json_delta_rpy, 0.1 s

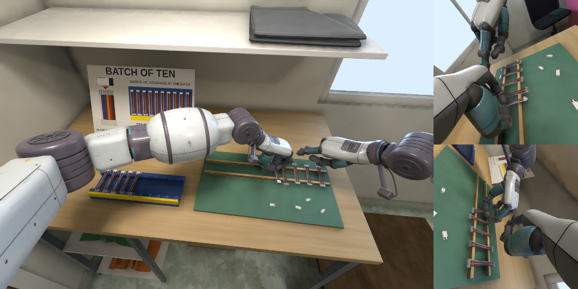R 653 -359 90, 42 -10 -90, 57 80 18, 0, tips 44 96 117, 40 136 150, 8 49 80. L 669 -208 27, 2 -9 -100, -22 97 -9, 0, tips 25 -47 132, 27 -68 135, 9 -55 82. Base. Head 0 46. Camera 203 0 630, 70 0 -72, 0 -100 0

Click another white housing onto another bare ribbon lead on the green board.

{"left": {"position": {"x": 3.3, "y": 16.2, "z": 7.3}, "rotation": {"roll": 0.0, "pitch": -0.1, "yaw": -3.9}, "index": {"index_x": 1.0, "index_y": 0.5, "index_z": -0.6}}}
